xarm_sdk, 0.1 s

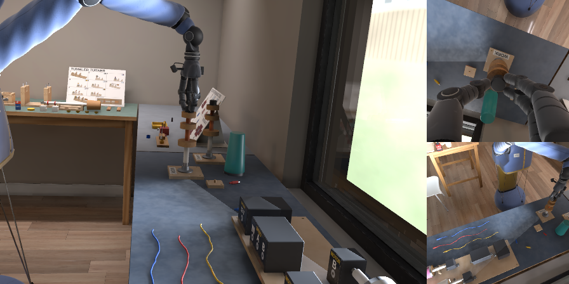R 873 -60 280, 1 0 -100, -27 96 0, 25, tips 0 -26 176, 15 21 178, -15 23 178. Base. Camera 681 -1749 529, 17 96 -22, 99 -16 7
arm.set_servo_cartesian([872.7, -60.4, 280.3, -179.7, 0.5, -164.6])
arm.set_gripper_position(141)
arm.move_thumb(0.0, -25.6, 176.4)
arm.move_index(15.2, 21.2, 178.0)
arm.move_middle(-15.2, 23.0, 178.4)
base.move(0.0, 0.0, 0.0)

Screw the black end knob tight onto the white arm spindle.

arm.set_servo_cartesian([874.2, -59.9, 280.7, -179.6, 0.6, -164.8])
arm.set_gripper_position(237)
arm.move_thumb(0.0, -37.6, 176.4)
arm.move_index(15.2, 35.2, 178.0)
arm.move_middle(-15.2, 35.0, 178.4)
base.move(-0.1, -0.1, 0.0)
